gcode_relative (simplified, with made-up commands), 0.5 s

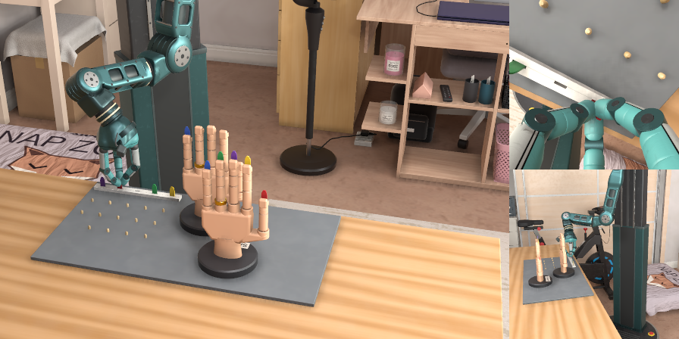R 237 -294 893, 0 0 -100, -70 -71 0, 0, tips 0 -6 152, 7 4 152, -8 4 152. Base. Camera 1778 -823 1792, -76 44 -48, 50 87 1

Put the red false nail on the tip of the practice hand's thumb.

G91 G1 X0.5 Y0.0 Z7.8 A0.1 B-0.1 C-2.5 S0.0
